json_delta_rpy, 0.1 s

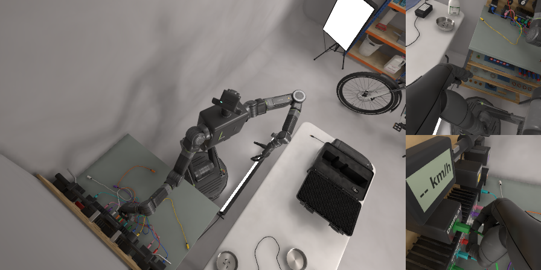R 169 -801 155, 19 -52 -83, -94 -34 0, 0, tips 18 39 106, 19 51 107, 6 44 65, -10 41 57, -22 41 52. L 234 138 258, -63 -41 -66, -71 65 26, 96, tips 15 12 123, 21 -106 124, 4 -106 125, -13 -107 122, -28 -104 102. Base. Camera 539 -696 1720, -35 35 -87, 53 84 13

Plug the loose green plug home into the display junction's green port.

{"right": {"position": {"x": 0.7, "y": -1.5, "z": 0.3}, "middle": {"middle_x": 0.0, "middle_y": 1.0, "middle_z": -0.4}, "little": {"little_x": -0.4, "little_y": 0.9, "little_z": -0.9}}}
